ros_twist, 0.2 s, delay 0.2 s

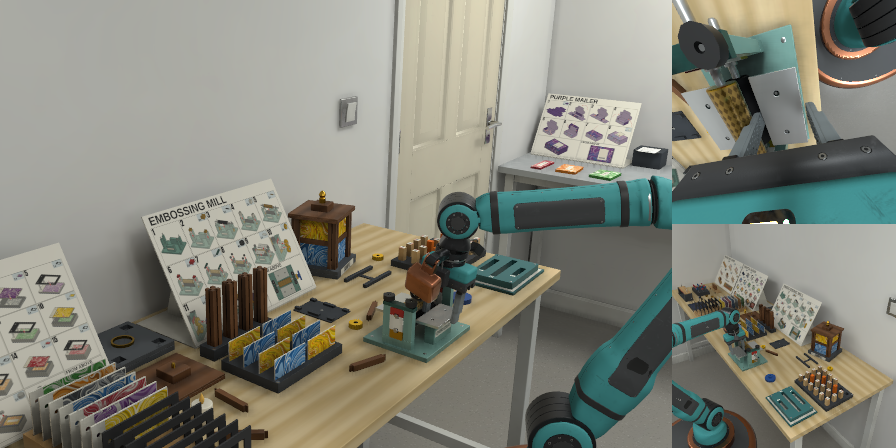R 331 55 75, 11 -2 -99, -97 20 -11, 59. Base. Camera -58 1508 756, 38 -87 -31, -91 -41 2

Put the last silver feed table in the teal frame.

twist: {linear: {x: -0.023, y: 0.008, z: 0.071}, angular: {x: 0.00, y: 0.00, z: 0.00}}
gripper: {position: 0.059}
cmd_vel: {linear: {x: 0.000, y: 0.000}, angular: {z: 0.00}}
